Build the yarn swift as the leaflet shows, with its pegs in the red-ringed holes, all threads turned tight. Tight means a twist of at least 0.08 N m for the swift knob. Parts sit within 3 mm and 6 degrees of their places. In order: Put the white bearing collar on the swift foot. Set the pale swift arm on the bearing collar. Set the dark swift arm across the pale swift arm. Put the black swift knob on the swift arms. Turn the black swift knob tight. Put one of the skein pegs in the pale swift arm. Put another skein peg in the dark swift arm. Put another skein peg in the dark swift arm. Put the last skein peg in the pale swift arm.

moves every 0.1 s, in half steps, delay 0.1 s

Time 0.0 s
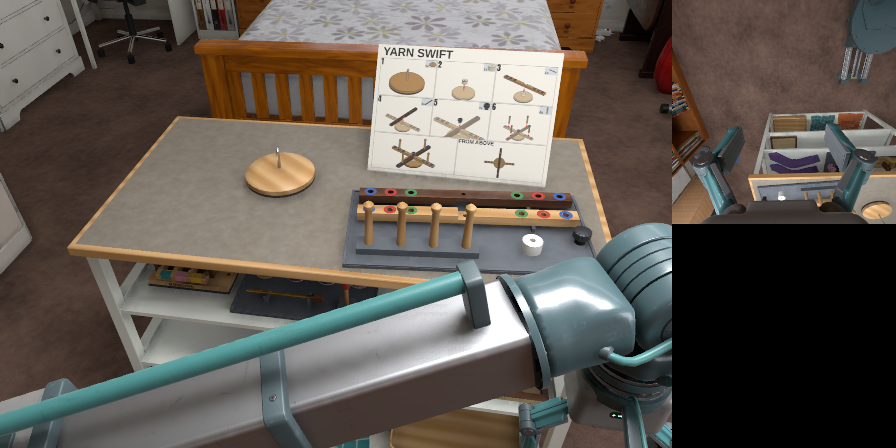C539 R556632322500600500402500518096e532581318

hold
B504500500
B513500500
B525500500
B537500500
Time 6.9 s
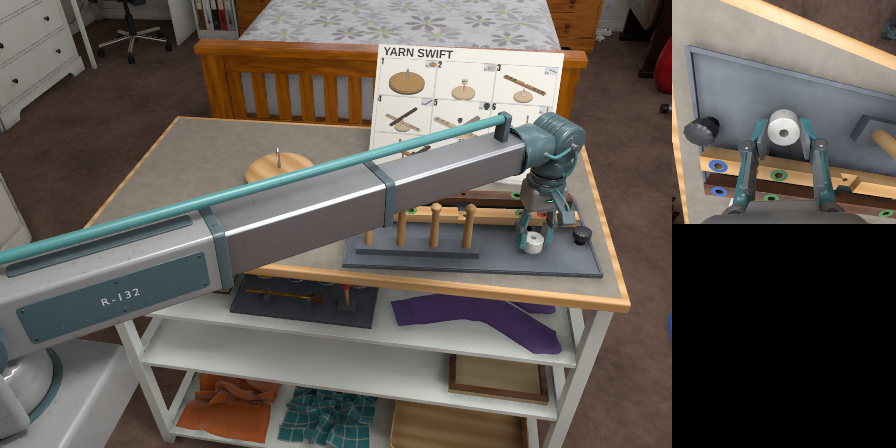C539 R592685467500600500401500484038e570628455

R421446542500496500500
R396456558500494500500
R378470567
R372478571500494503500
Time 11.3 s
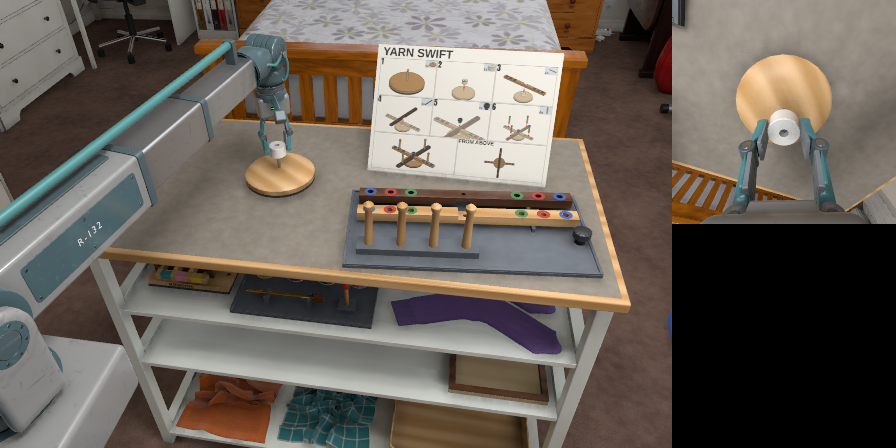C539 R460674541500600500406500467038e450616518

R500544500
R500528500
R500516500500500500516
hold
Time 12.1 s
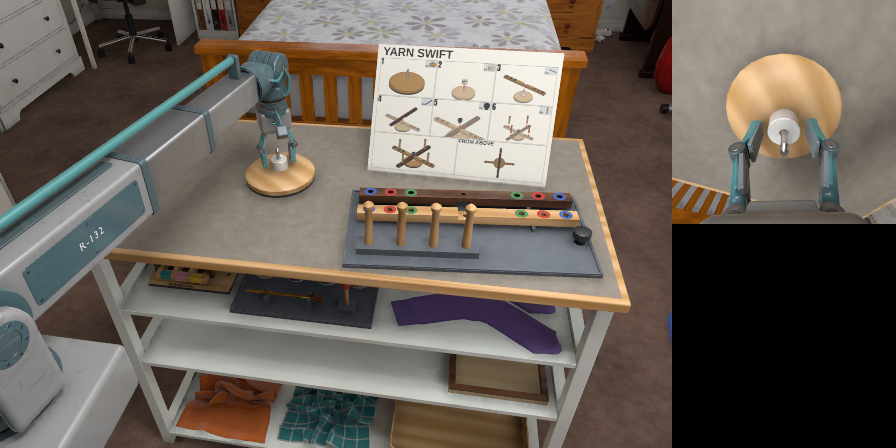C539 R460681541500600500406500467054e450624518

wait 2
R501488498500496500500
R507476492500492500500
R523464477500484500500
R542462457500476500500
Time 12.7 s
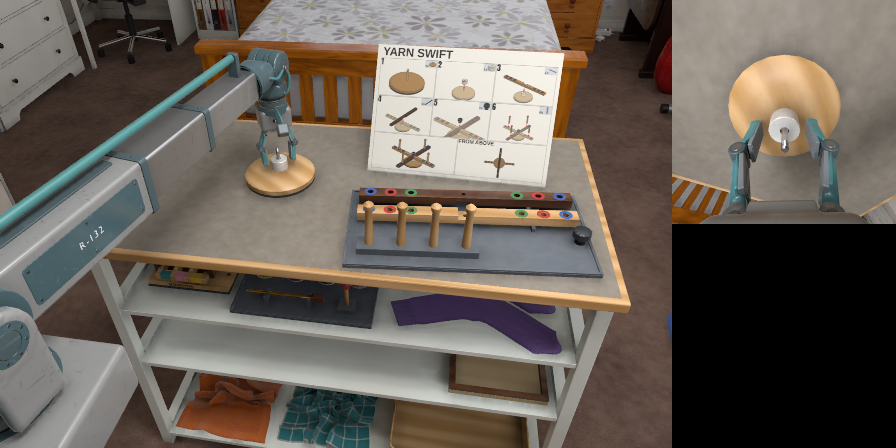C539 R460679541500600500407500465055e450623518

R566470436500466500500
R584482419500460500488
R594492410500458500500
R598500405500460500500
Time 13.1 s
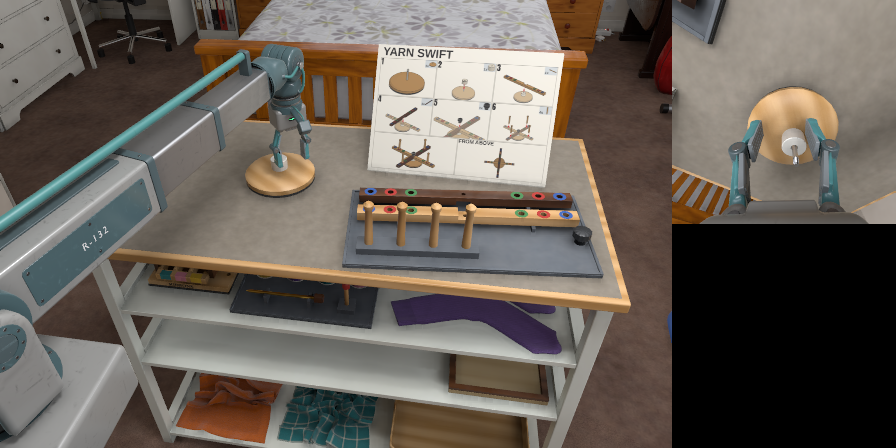C539 R470675531500600500415500448054e458618510

R602502404500460500500
R605504406500460500500
R610504410500460500500
R615506417498460499500
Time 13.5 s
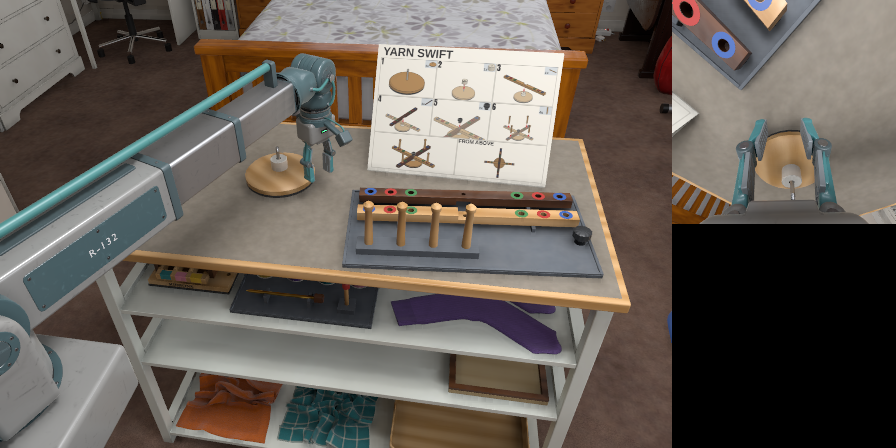C539 R487675516499600500428500430042e472618496

R618506425498460499500
R623506432498460499500
R626506440500460500500
R631506447500460500500
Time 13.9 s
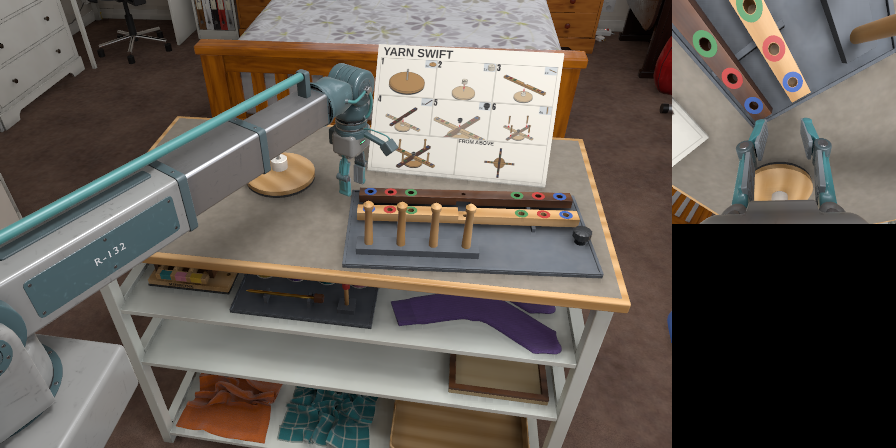C539 R506676504500600500445500416042e488619486

R634506455500462500500
R636506462501462498500
R638506466500462497500
R637504468500462497500
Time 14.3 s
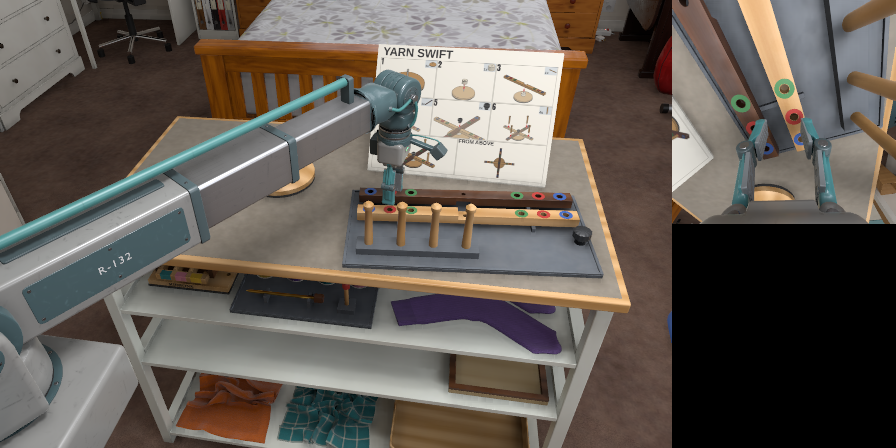C539 R527677497499600500464500407042e507620480

R630504470498462499500
R619504473500466500500
R593504478500474500500
R567502484500482500500
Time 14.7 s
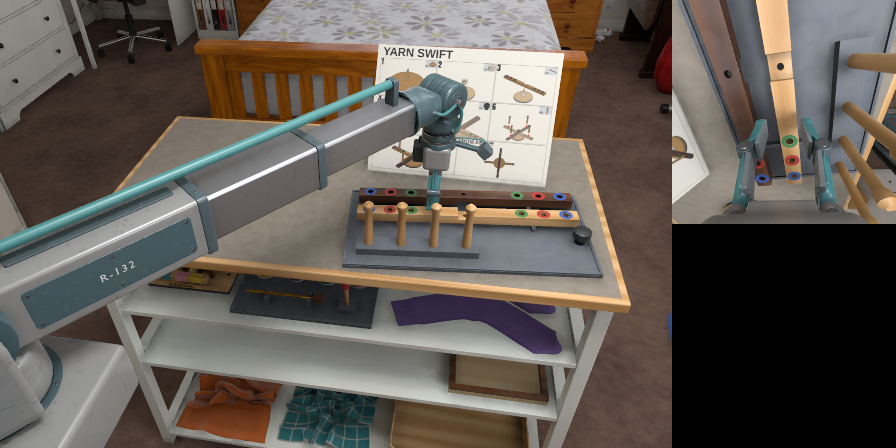C539 R547677492500600500484500401042e526621477

R538502490
hold
hold
hold
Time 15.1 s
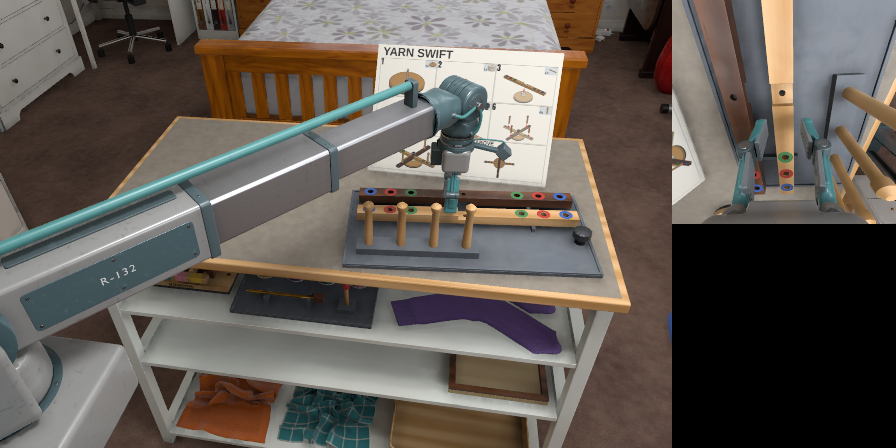C539 R554678490500600500489500401042e534621475

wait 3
R500508500
R500516500
R502532501
R502542501
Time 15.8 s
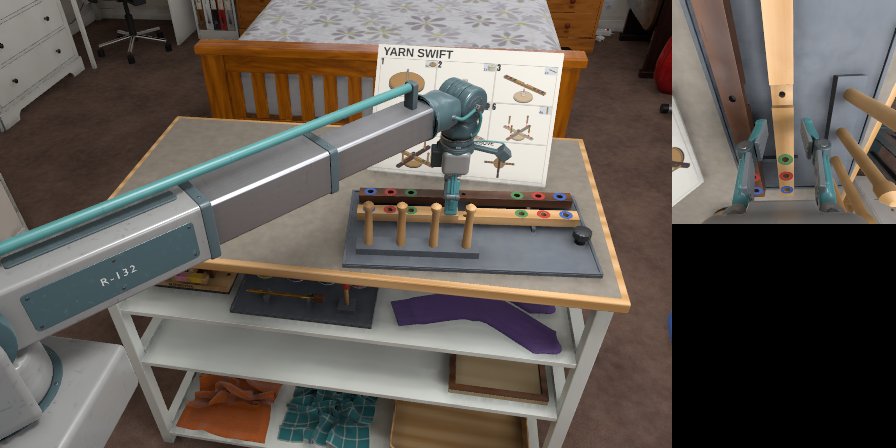C539 R554679490500600500489500401042e534622475

R500542500
R500534500501500498460
R500524500501500498460
R500514500500500500460
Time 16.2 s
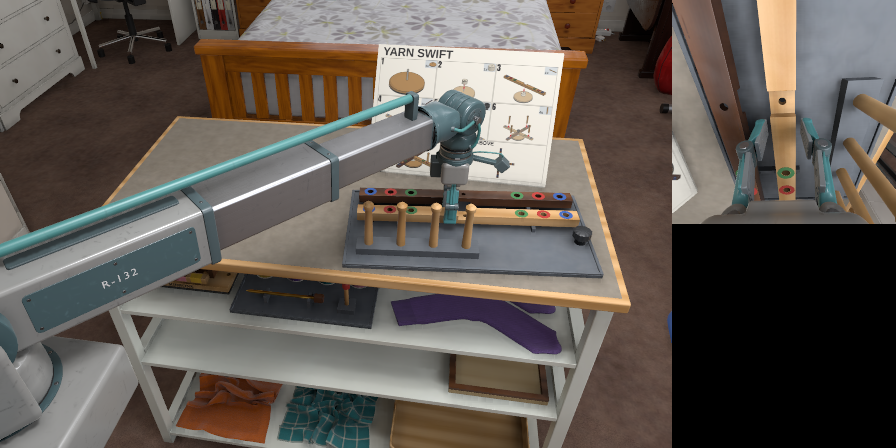C539 R554686490500600500489500401041e534627475

R500506500500500500463
hold
hold
hold
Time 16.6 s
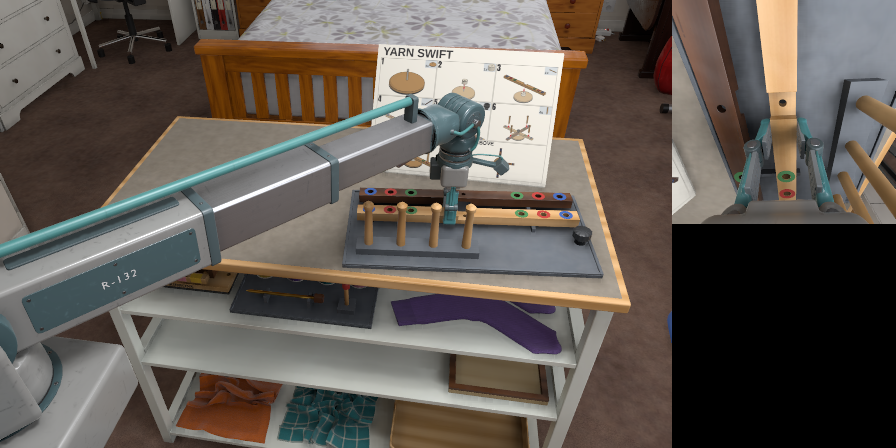C539 R554686490500600500490500401029e534629475

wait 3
R500490500
R500472500500502500500
R500436500500506500500
R496406502500512500500
R478388513498518499500
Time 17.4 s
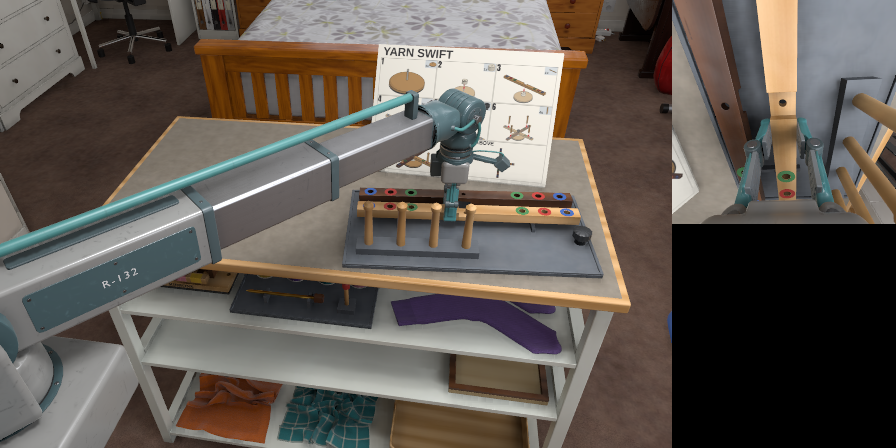C539 R554683490500600500489500401029e534625475

R454388526498522499500
R421412545500526500500
R396442558500526500500
R380472568500524500500
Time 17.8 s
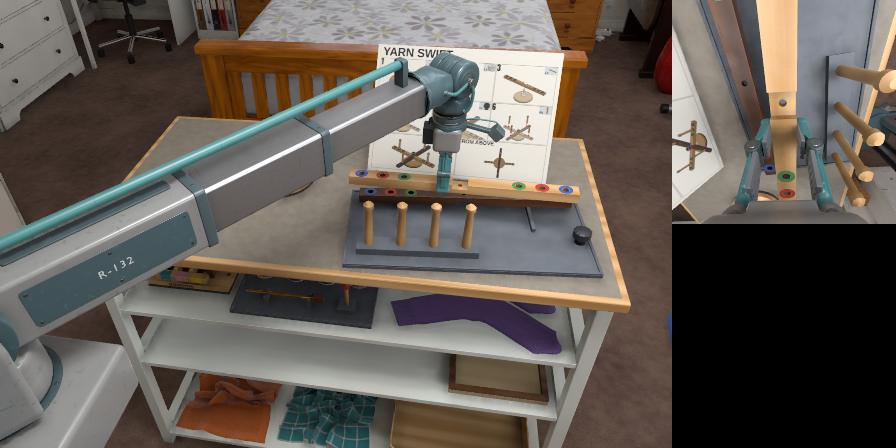C539 R548666494500600500477500403029e529611478

R373490570500522500500
R370498573500522500500
R370500573500522500500
R369500574500522500500
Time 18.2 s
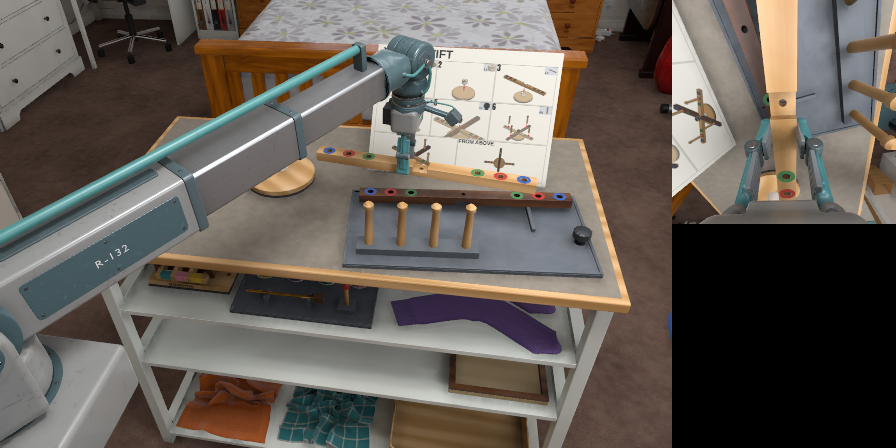C539 R529663505500600500465500407029e511608487

R369500574500522500500
R370500573502522501500
R370500573502522501500
R370502573502520501500
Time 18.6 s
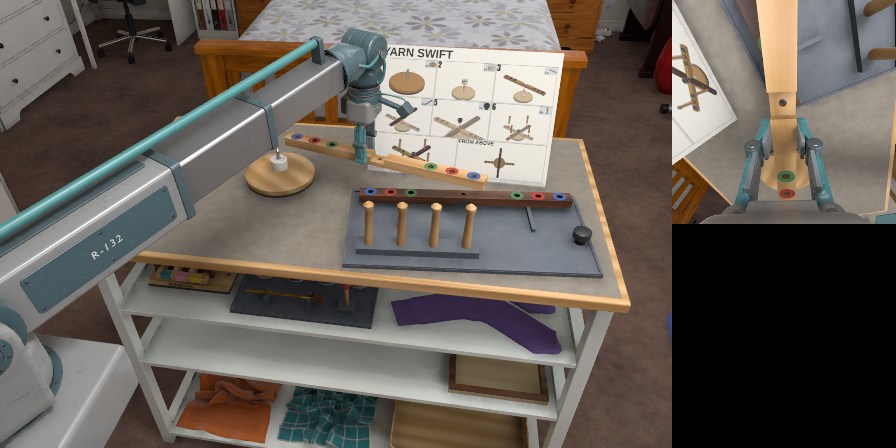C539 R508663517501600500453500412029e492608497

R368502573500520500500
R368502573500520500500
R370500573500522500500
R370500573500522500500
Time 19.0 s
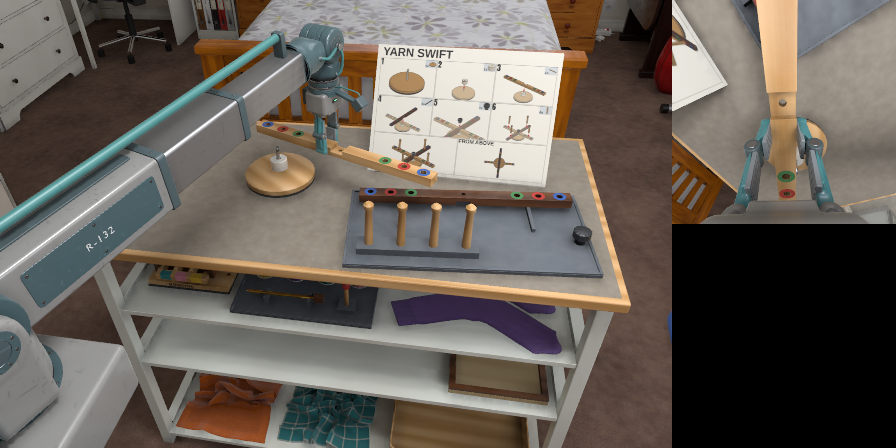C539 R487663528500600500443500418029e474608507

R370500573500522500500
R376502570500520500500
R385502565502518501500
R409500550502514501500
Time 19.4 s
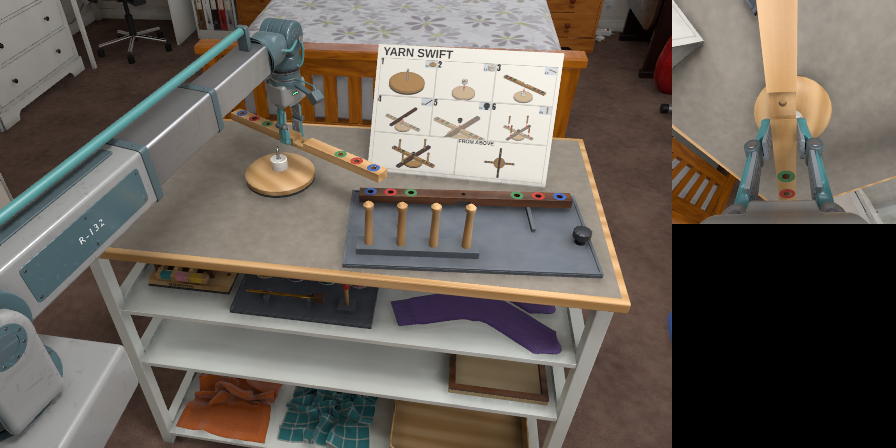C539 R467664540501600500433500425029e456608517

R434500536502510501500
R462500520
R482500511
hold
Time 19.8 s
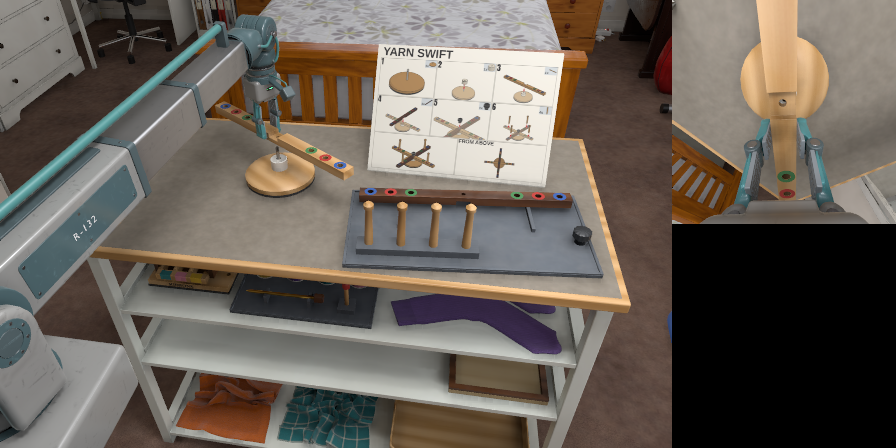C539 R454664547500600500428500430029e446609523

hold
hold
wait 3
R498498499498500499500
hold
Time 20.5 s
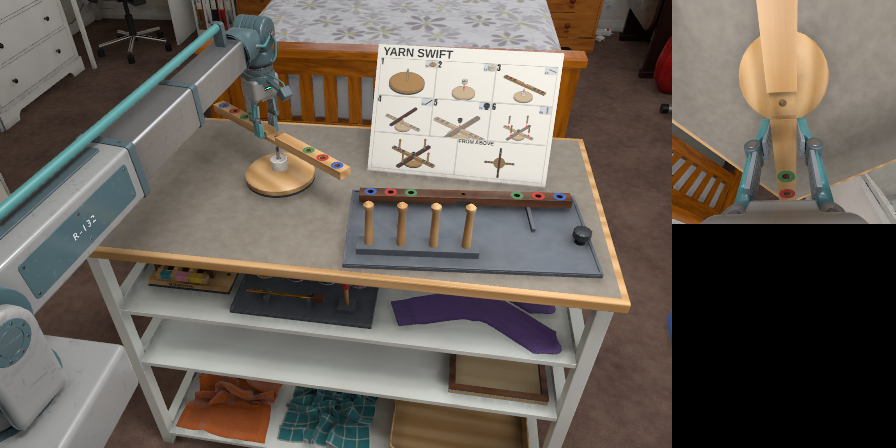C539 R453664548500600501428500430029e445609524

hold
hold
R501508498
R501516498
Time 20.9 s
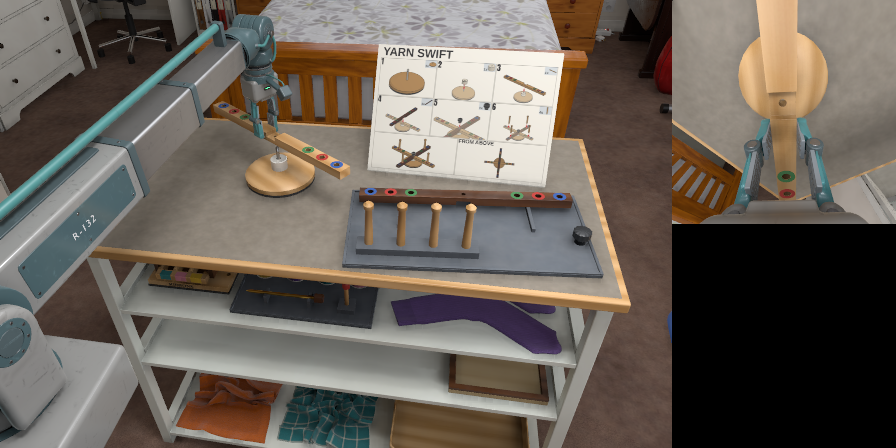C539 R453664547500600500428500430029e445609524

R501526498
R501530498
R501528498
R501524498
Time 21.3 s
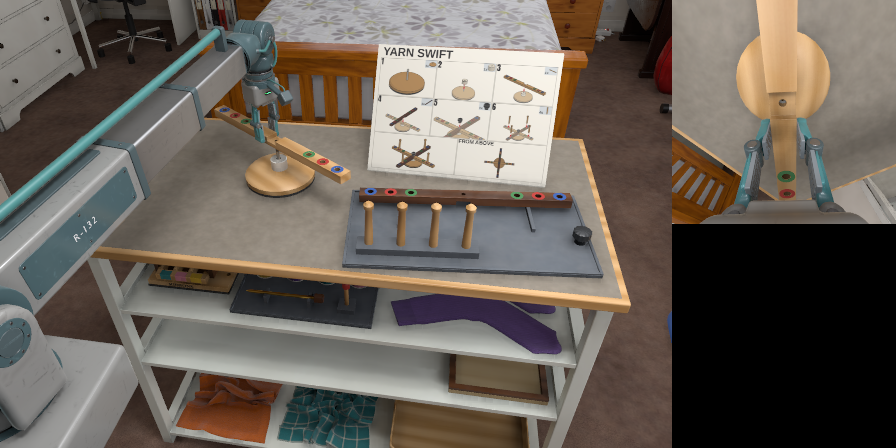C539 R453667547500600500428500430029e445612524

R500520500
R500518500
hold
hold
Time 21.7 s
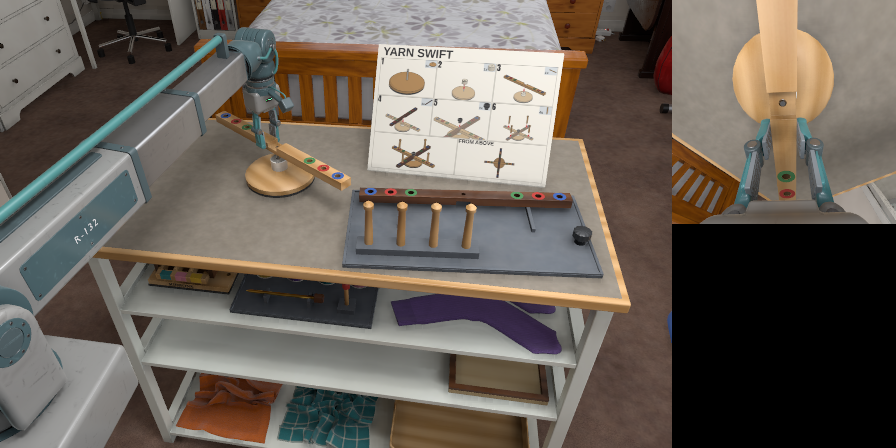C539 R454671547500600500428500430029e445615524

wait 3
R500500500
R500494500
hold
hold
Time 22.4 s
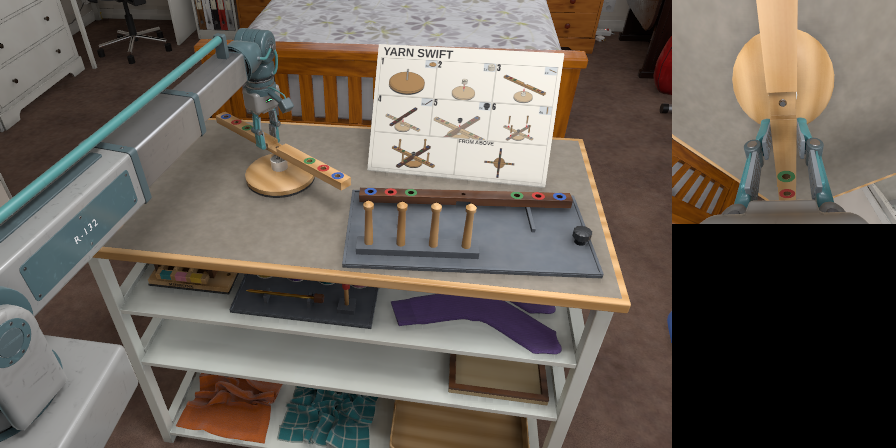C539 R454671547501600500428500430029e445615524

R500498500
R499504502
R499506502
R500508500
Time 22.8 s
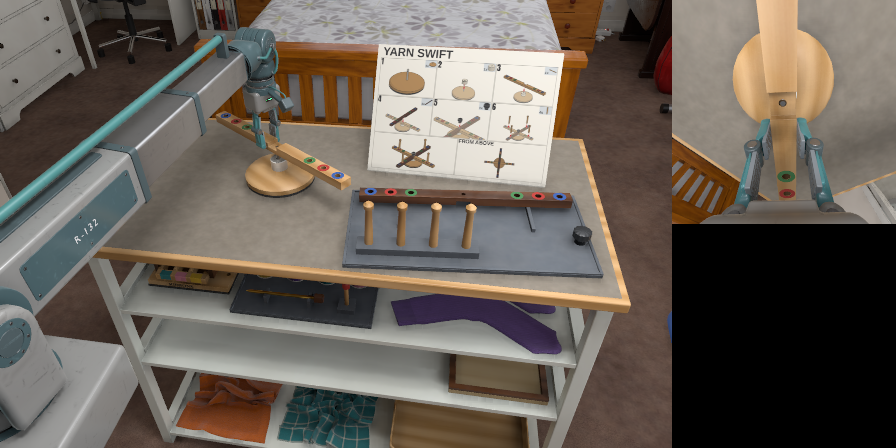C539 R454671547500600500428500430029e445615524

hold
hold
hold
hold
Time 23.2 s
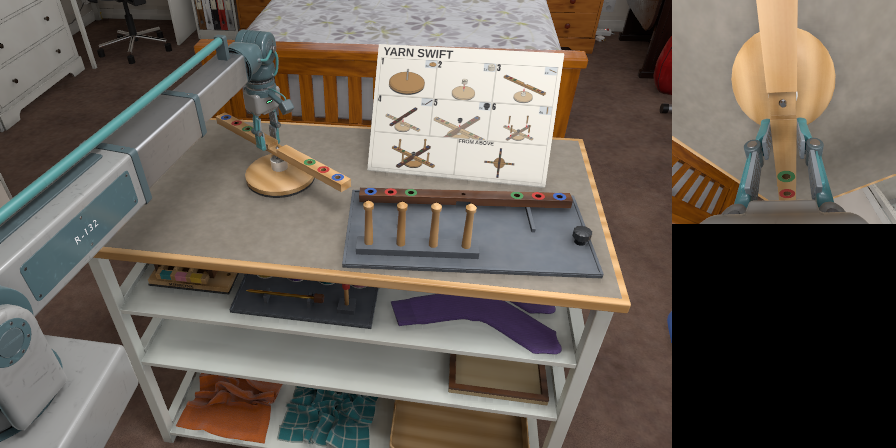C539 R454672547500600500428500430029e445616524

hold
R500506500
R500514500
R500520500
R500520500
R500516500
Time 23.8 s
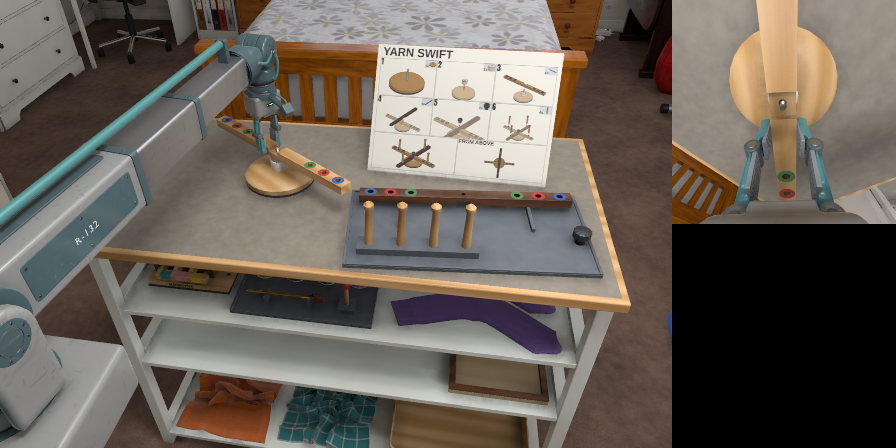C539 R454674547500600500428500430029e445617524

R500510500500500500523
R500506500
hold
hold
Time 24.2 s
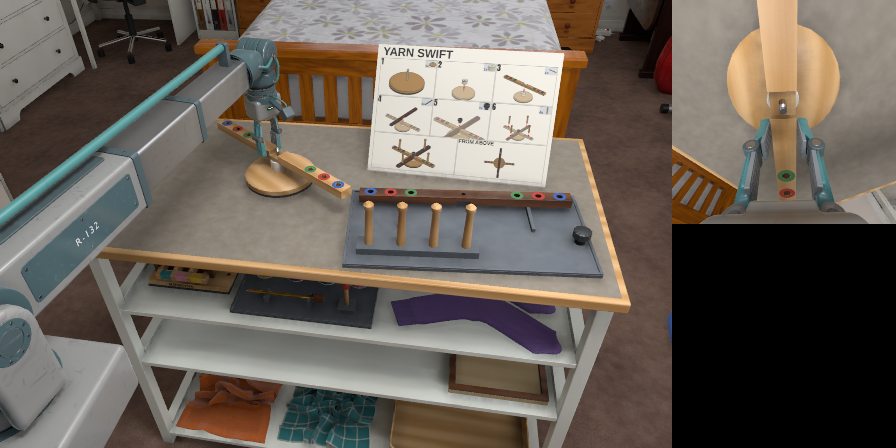C539 R454676547500600500428500430036e445619524

hold
hold
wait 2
R500486500500498500500
R501470498500496500500
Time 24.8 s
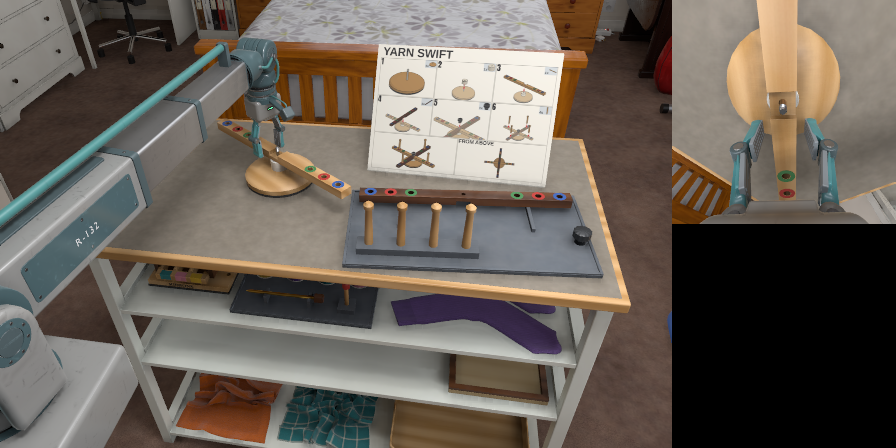C539 R454676547500600500428500430052e445619524

R512440495500488500500
R532420488500482500500
R565424474500476500500
R597444462500472500500
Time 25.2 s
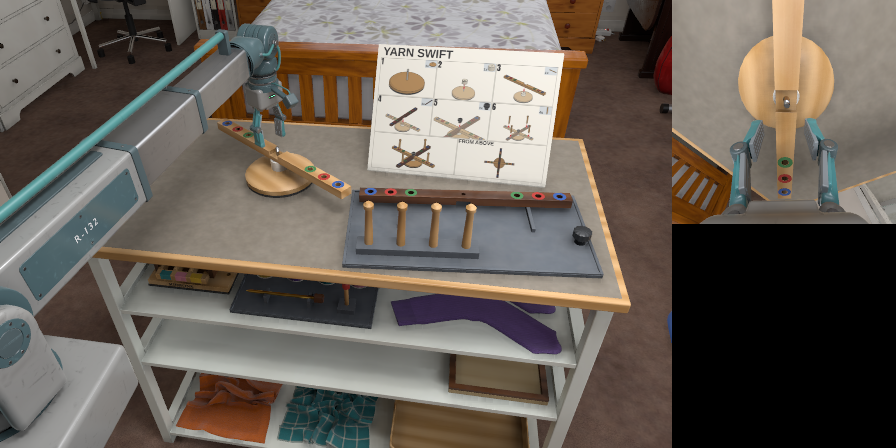C539 R456667546500600500433500426052e446613523

R619476452499472502500
R630500448500474500500
R634516447500476500500
R635522445500476500500
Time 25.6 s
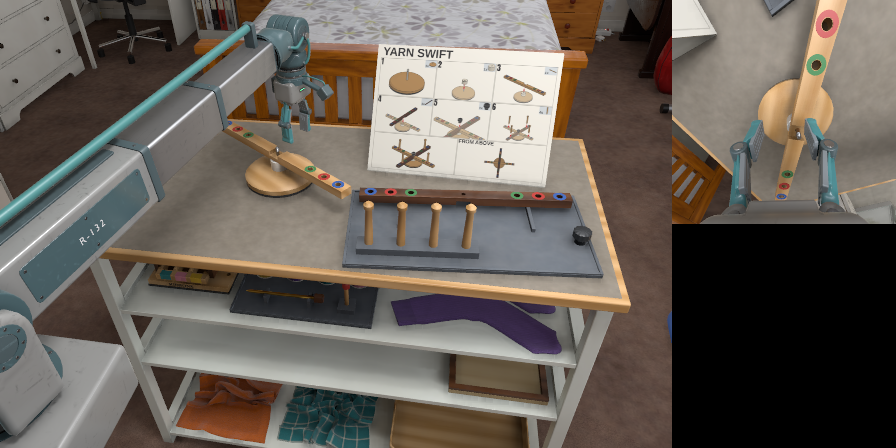C539 R475663539500600500445500416052e461608518

R635524445500476500500
R635526445500478500500
R635526445498478499500
R635526445498478499500
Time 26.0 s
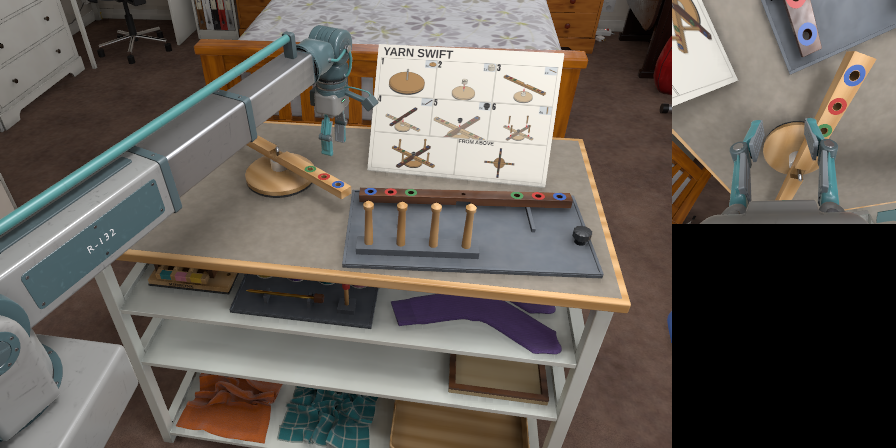C539 R496667530499600500456500410052e481611510

R637524447498476499500
R637524447501476498500
R637526447501476498500
R635526445500478500500
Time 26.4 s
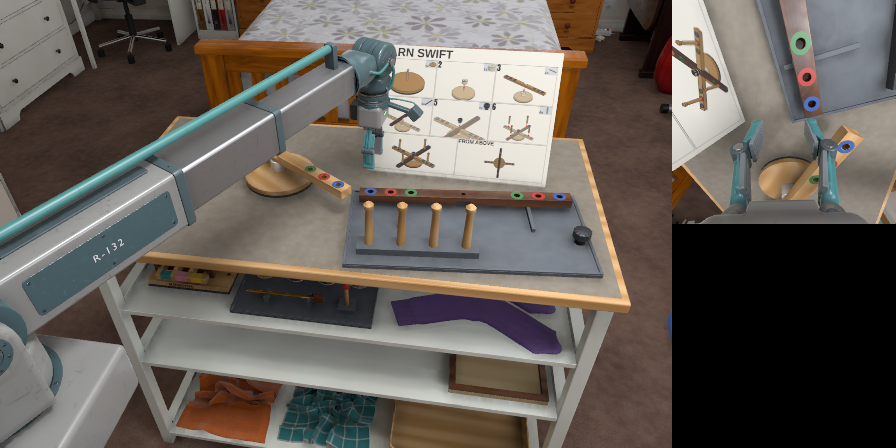C539 R518671522500600500468500405052e500614504

R635526445500478500500
R635526445500478500500
R631524447500478500500
R620522451500480500500
